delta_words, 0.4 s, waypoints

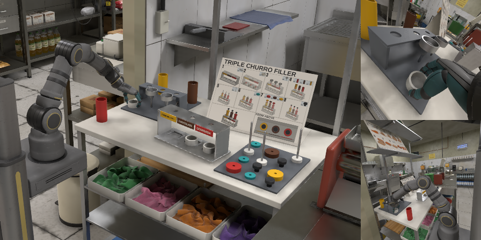R -188 864 2094, 11 95 28, 93 0 -38, 42, tips 13 11 105, 18 66 105, 3 66 105. Base. Camera 890, 1 41 91, 100 -3 0

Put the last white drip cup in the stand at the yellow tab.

R right 32 up 56 near 143 cw 4 close 14t501520496i499487498m500493499 B500500500
